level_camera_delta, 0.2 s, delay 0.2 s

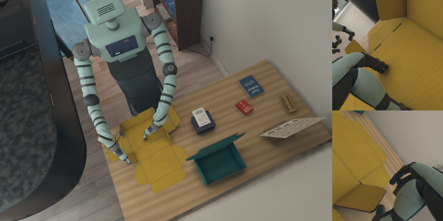R -364 1184 197, 10 98 -14, 59 -17 -79, 29, tips 12 11 91, 13 68 92, 5 37 62. L -237 1237 365, -1 100 -2, 82 2 58, 81, tips 14 7 103, 18 -86 105, 3 -87 105. Base. Camera 1250, -10 92 39, 99 11 0

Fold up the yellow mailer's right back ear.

R570520530501501500502t512497499i500500500m500500499 L502513502502501498485t500495501i500500500m504507502 B500500500
